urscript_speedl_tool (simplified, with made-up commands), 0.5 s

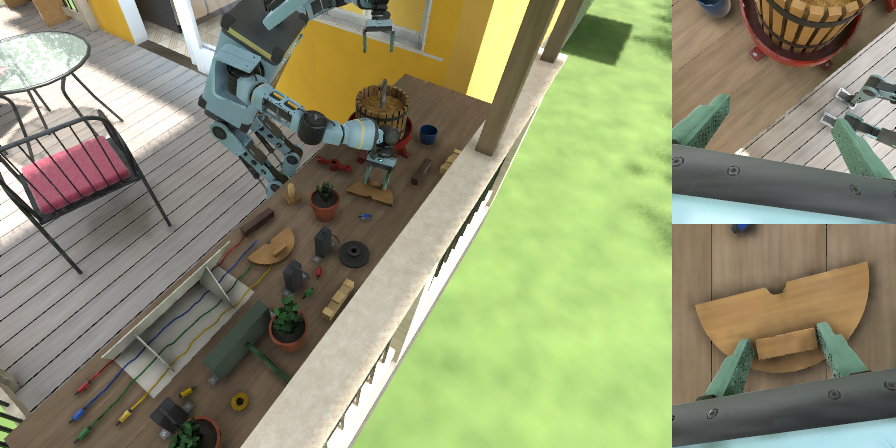R 166 1132 1122, -19 88 -44, -92 0 40, 69. L 193 853 1695, 3 90 -43, -100 0 -7, 110. Base. Camera 1168, 0 78 63, 100 0 0

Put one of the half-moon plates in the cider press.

right: speedl(in_tool([0.015, 0.000, -0.028, 0.01, 0.00, -0.01]), a=5)
right: rq_move(142)
left: speedl(in_tool([0.000, 0.000, 0.000, 0.00, 0.00, 0.00]), a=5)
left: rq_move(0)
set_base([0.000, 0.000, 0.000])
